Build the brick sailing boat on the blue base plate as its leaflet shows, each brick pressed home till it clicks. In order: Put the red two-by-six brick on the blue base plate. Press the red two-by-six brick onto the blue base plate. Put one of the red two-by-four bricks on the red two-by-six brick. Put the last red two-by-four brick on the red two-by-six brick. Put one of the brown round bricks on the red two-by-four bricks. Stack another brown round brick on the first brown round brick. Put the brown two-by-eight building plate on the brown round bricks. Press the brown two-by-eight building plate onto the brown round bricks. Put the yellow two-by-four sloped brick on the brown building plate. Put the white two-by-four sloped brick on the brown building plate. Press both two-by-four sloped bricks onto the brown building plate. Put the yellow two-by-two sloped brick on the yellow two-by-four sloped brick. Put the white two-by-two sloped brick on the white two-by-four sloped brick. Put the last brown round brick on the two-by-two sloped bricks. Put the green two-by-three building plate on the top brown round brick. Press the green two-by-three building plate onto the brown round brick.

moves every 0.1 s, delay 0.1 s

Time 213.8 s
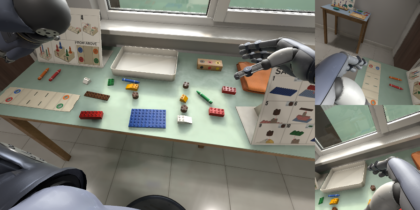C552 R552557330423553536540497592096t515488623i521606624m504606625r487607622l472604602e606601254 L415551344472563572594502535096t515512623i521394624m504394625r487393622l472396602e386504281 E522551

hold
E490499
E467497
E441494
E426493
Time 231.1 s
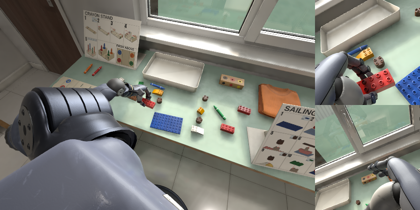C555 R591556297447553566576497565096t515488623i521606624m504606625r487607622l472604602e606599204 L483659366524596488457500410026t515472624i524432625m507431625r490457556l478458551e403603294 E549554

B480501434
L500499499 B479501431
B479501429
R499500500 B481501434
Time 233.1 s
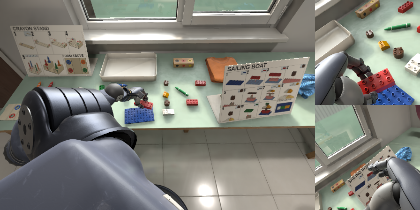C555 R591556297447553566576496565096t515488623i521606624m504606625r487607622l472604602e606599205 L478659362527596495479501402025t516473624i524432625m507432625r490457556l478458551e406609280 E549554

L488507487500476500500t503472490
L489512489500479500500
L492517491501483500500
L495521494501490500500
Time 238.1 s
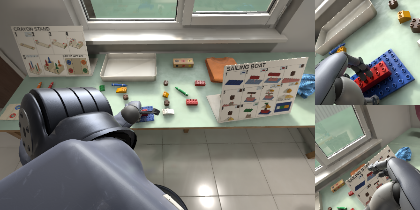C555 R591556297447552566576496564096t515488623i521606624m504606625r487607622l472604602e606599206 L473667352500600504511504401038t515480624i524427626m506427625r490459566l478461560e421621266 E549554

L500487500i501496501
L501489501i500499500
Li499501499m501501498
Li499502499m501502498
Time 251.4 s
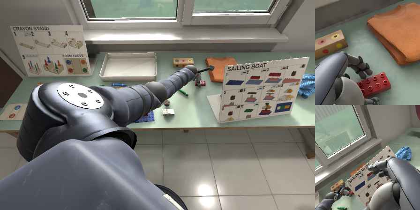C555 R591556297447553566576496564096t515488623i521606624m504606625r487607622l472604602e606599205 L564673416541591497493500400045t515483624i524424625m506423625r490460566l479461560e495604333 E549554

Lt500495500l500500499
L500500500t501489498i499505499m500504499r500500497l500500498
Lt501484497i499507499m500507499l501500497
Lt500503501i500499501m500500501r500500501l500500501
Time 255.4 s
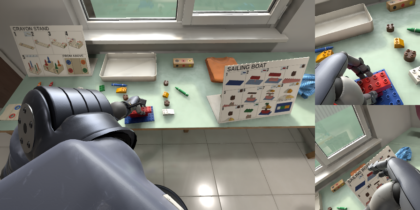C555 R591556297447553566576497564096t515488623i521606624m504606625r487607622l472604602e606599205 L479664357540591507512502401025t515471623i523430625m506431625r490458556l478459551e408611271 E549554

L500500500
L499500500
L498501501
L497502501
Lt502469487r500499499l500499500
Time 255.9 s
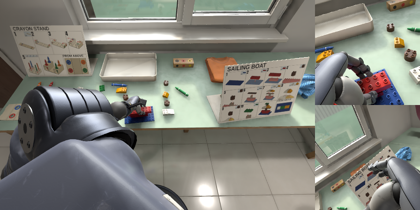C555 R591556297447553566576496564096t515488623i521606624m504606625r487607622l472604602e606599205 L479665358540591507512502401025t515471623i523430625m506430625r490458556l478459551e408611271 E549554

L499502500
L499503500
L500505500
L499508499
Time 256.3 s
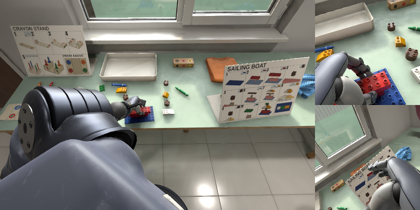C555 R591556297447553566576496564096t515488623i521606624m504606625r487607622l472604602e606599205 L478666358540591507512502401025t515471623i523431625m506430625r490457556l478458551e408611271 E549554

L499511498
L498515497499500500500
L498517497
Lt503469487m500516494
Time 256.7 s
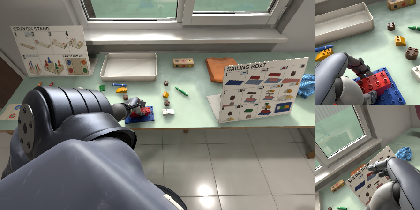C555 R591556297447553566576496564096t515488623i521606624m504606625r487607622l472604602e606600206 L478667358541591508512503401025t516471623i524430625m506430624r490457556l478458551e409611270 E549554

hold
hold
L500507499
L501501500t501478492i498512497m499511496
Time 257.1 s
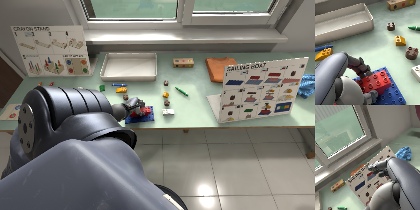C555 R591556297447553566576496564096t515488623i521606624m504606625r487607622l472604602e606600206 L478667358541591508512503401025t517470623i524430625m507430624r490457556l478458551e408611271 E549554

L501501500t500492498i499504499m500504499
L501501500t500501500i500499500m500499500
Lt501501500i500498500m500498500
Lt501502500i500497500m500497500
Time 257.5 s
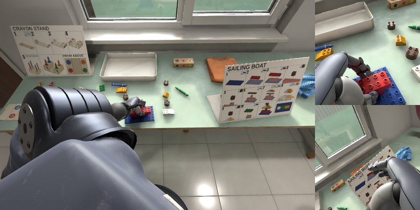C555 R591556297447553566576496564096t515488623i521606624m504606625r487607622l472604602e606599205 L478667358540591507512502401029t516473623i524428625m507428625r490457556l478458551e409611270 E549554

hold
L500498500t500507500i500495500m500496500r500501501l500500501
L501486501t499509500i500497500r500502504l500502504
L506474503500498500500l500501503
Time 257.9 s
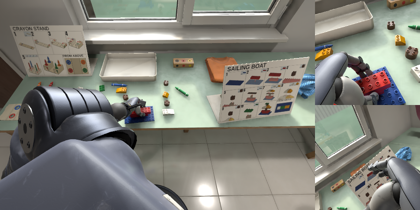C555 R591556297447553566576496564096t515488623i521606624m504606625r487607622l472604602e606599205 L479665358540591507512502401039t516478623i524423625m507424625r490458557l478459552e408611270 E549554

L520471509500490500500t499506501i500499501m499498501r500501506l501502505e521519508
L535475515499480500500r500501505l501500503e549540511
L544484519499474500500i500499500r500501504l500500503e573549515
L549492521499472500500r500500502l500500502e583543520
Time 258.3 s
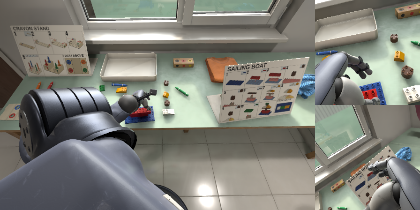C555 R591556297447553566576496564096t515488623i521606624m504606625r487607622l472604602e606599205 L493654365537591517541501409047t515484624i524422626m506422626r490460564l478460557e426624275 E549554

L551499521499472500500r500500502e575528532
L548503520499474500500e561514541
L535509515500482500500l501500501e542506530
L521514509500491500500e526503513
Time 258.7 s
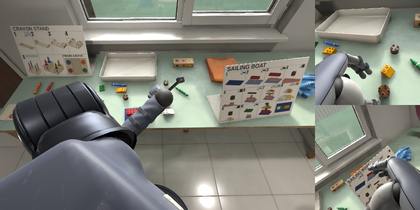C555 R591556297447553566576497564096t515488623i521606624m504606625r487607622l472604602e606599205 L510657373530591527568500426047t515485624i524422625m506422626r490460566l479460559e452632288 E549554

L510511503500497500500
hold
hold
hold
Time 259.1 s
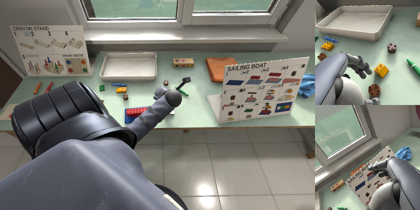C555 R591556297447553566576496564096t515488623i521606624m504606625r487607622l472604602e606599205 L512658373530591528569500427047t515485624i524422625m506422626r490460566l479460559e455632289 E549554

L499508503t500499500m500501500
L499517505t500494499i500503500m500503499r500500499
L498524505t500499500i500501500m500501500r500500501
L499527505i500501500e495498504
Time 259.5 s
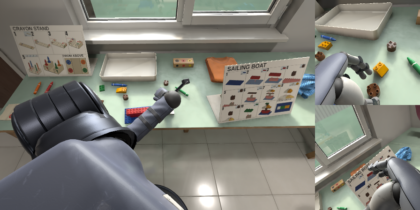C555 R591556297447553566576496564096t515488623i521606624m504606625r487607622l472604602e606599205 L511665375530591528568500427042t515481624i524424625m506424625r490460566l479460559e455633289 E549554

L499525503r500500501e494498506
L499519501e497499503
L499510500
hold
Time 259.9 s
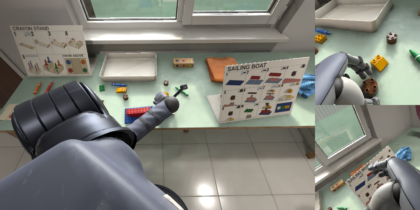C555 R591556297447553566576497564096t515488623i521606624m504606625r487607622l472604602e606599205 L511673376530591528569500427044t515483624i524423625m506423625r490460566l479460559e453632290 E549554

hold
Lt500499500
Lt500495500i500502500m500503500r500500499
Lt501488498i499505499m500505498r500500497l500500498
Lt501478495i499511498m500511497
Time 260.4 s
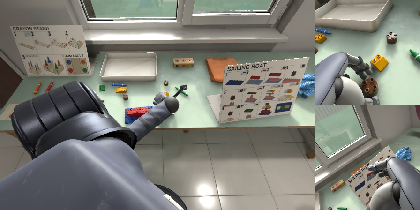C555 R591556297447553566576496564096t515488623i521606624m504606625r487607622l472604602e606599205 L511673376530591528569500427037t515478624i524426625m506426625r490460565l479460559e453632290 E549554

Lt503468489i498517496m500516495r500500497l500500497
Lt503472489i499516496m500515495r500500497
Lt503473489i499517496m499516495r500500497l501500498
Lt503472489i498517496r500500497l501499498
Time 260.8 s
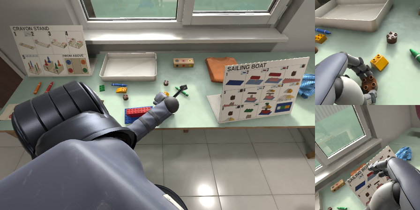C555 R591556297447553566576496564096t515488623i521606624m504606625r487607622l472604602e606599205 L511673376530591528569500427024t516469623i524431624m506431624r491460561l479460556e453632290 E549554

Lm499516495r500500497l500499498
Lt503471488l500500498
Lr499499497l500500498
L500498500
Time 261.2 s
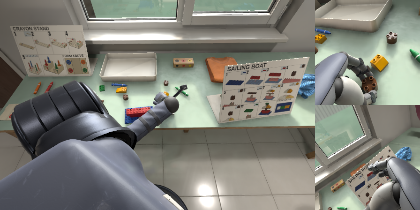C555 R591556297447553566576496564096t515488623i521606624m504606625r487607622l472604602e606599205 L511673376530591528569500427024t516470623i523431625m505432624r490460558l479460553e453632290 E549554

L499487499
L495475498500501500500r500499499l500499499
L482467492500508501500
L468467486500516501500e446487496
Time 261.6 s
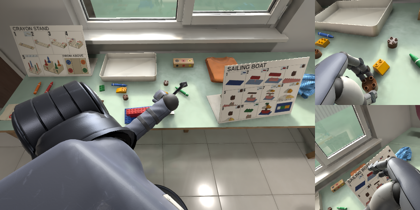C555 R591556297447553566576497565096t515488623i521606624m504606625r487607622l472604602e606599205 L508664374530592526565500424024t516470623i523431625m505432624r490459557l478459552e448631290 E549554

L458472481501522501500r500498499e428477492
L453479479501524500500e421467487
L452484478500524500500e421456484
L453488478501523501500e426446483
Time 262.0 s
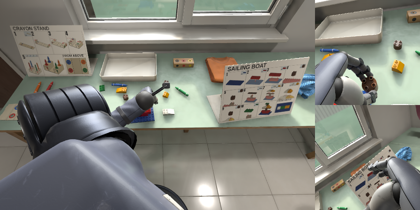C555 R591556297447553566576496565096t515488623i521606624m504606625r487607622l472604602e606599205 L489654365537592516537501407024t516470623i523431625m505432624r490457556l478458551e417618284 E549554

L455495479501521501500e438443481
L460504481500517500500e454449480
L473514487500510500500e477471485
L488521494e495494490
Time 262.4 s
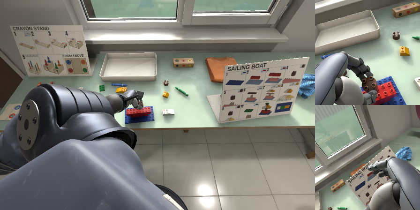C555 R591556297447553566576496565096t515488623i521606624m504606625r487607622l472604602e606599205 L474655357539592507513503401024t516470623i523431625m505432624r490457556l478458551e397598277 E549554

L497516499
hold
hold
hold
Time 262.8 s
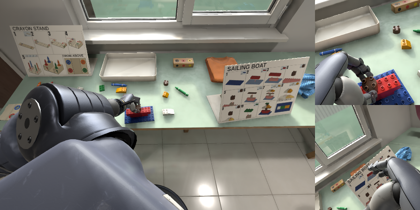C555 R591556297447553566576497564096t515488623i521606624m504606625r487607622l472604602e606599205 L473659357539592507513503401024t516470623i523431625m505432624r490457556l478458551e398599276 E549554

hold
hold
L500501500500500501500
L500502501500500502500
L500503501
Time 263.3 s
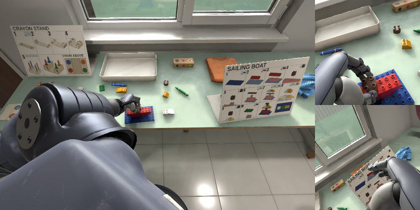C555 R591556297447553566576496564096t515488623i521606624m504606625r487607622l472604602e606599205 L473659357538592507513503401024t516470623i523431625m505432624r490457556l478458551e398600276 E549554

L500505500
L500507499
L499508499
L498511498t502471488
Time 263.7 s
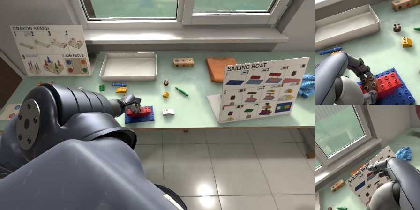C555 R591556297447553566576496564096t515488623i521606624m504606625r487607622l472604602e606599205 L473661357537592508513503401023t516470623i523431625m505432624r490457556l478458551e399601276 E549554

L498513498
L499511498
L498510498498500501500
hold
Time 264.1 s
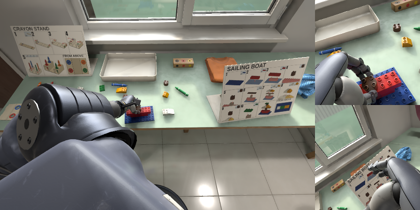C555 R591556297447553566576496564096t515488623i521606624m504606625r487607622l472604602e606599206 L472662358537592508512504401023t517470623i523431625m505432624r490457556l478458551e399601276 E549554

hold
L499505499t502474490i499515496m500513495
L500501500t501482494i499510497m500509497
L501500500t500494498i499504499m500503499
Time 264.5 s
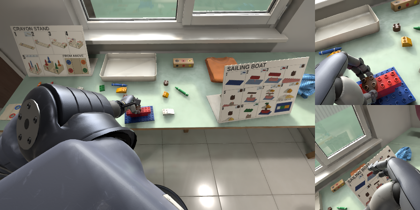C555 R591556297447553566576496564096t515488623i521606624m504606625r487607622l472604602e606599205 L472662357537593508512503401023t517470623i524431625m506432624r490457556l478458551e399601276 E549554

Lt500501500i499499500m500499500
Lt500501500i500498500m500498500
L500501500t500502500i500497500m500497500
Lt500502500
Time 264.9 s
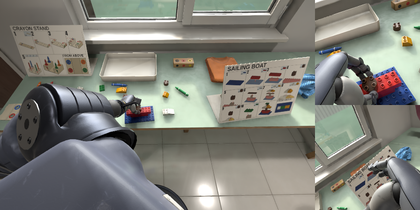C555 R591556297447553566576496564096t515488623i521606624m504606625r487607622l472604602e606599205 L473662357537593507512503401028t517472623i524429625m505429624r490457556l478458551e399601276 E549554

L500498501t500507500i500495500m500495500r500500501l500500501
L499487501t499508501r500502504
L498477503500498500500t499508501m501497501r500501503l501502505
L494476507500489500500t499506501i500498500m501497501r500502506l500501504e501501499
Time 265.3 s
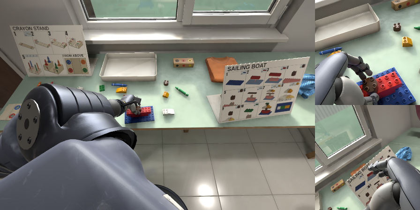C555 R591556297447553566576496564096t515488623i521606624m504606625r487607622l472604602e606599205 L472658357537593507513503401040t516479624i524424625m506424624r490458558l478459552e398599277 E549554

L491481512500480499500l500501502
L489488515500475499500r500500504l500500502
L488494516500473499500r500500502
L488498517500473500500t500501500r500500502e529530502
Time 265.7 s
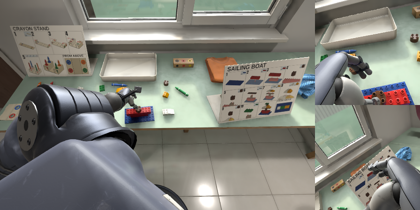C555 R591556297447553566576496564096t515488623i521606624m504606625r487607622l472604602e606599205 L468651363534592517541502409046t515484624i524422625m506422625r490459564l478460556e406609274 E549554

L489500517499473500500r500500502l500500502e529528508
L489501516500473500500e532527510
L489502516500473500500e533525511
L490502516500473499500l501501501e534522514
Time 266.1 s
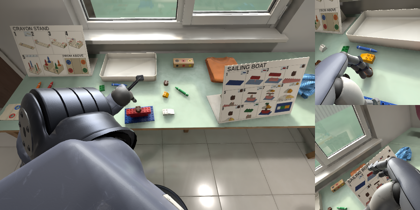C555 R591556297447553566576496564096t515488623i521606624m504606625r487607622l472604602e606599205 L463651370526592529573501432047t515484624i524422625m506422625r490459566l478460559e419620278 E549554

L490503516500473499500e534519517
L489504516500473500500
L489505517500474500500
L489506518501474500500
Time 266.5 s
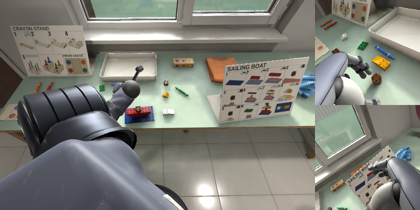C555 R591556297447553566576496564096t515488623i521606624m504606625r487607622l472604602e606599205 L458653377514592537594500466047t515485624i524422625m506422625r490459566l479461559e433627286 E549554

L489508517501475500500
L492512513500482500500e520504518
L494515509500490500500
L496510504
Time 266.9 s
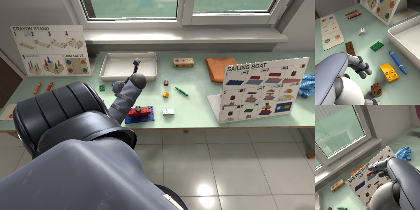C555 R591556297447553566576497564096t515488623i521606624m504606625r487607622l472604602e606599205 L453658384501591540600500497047t515485624i524422625m506422625r490459566l479461559e442629293 E549554

L499504501500499500500
L500500500
hold
L500501500t500499500
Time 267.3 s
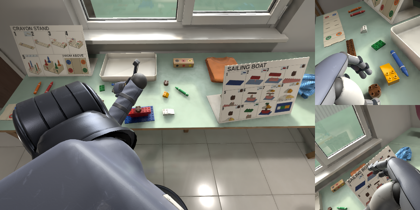C555 R591556297447553566576496564096t515488623i521606624m504606625r487607622l472604602e606599205 L453659385501591540600500498047t515485624i524422625m506422625r490459566l479461559e443629293 E549554

L498508501t500494499i500502500m500503499r500500499l500500499
L496516502t500499500i500499500m500501500r500501500l500500501
L495523503t500496500i500502500m500502500l500500499
L496527503t500502500i500500501m500500501r500500501l500500501
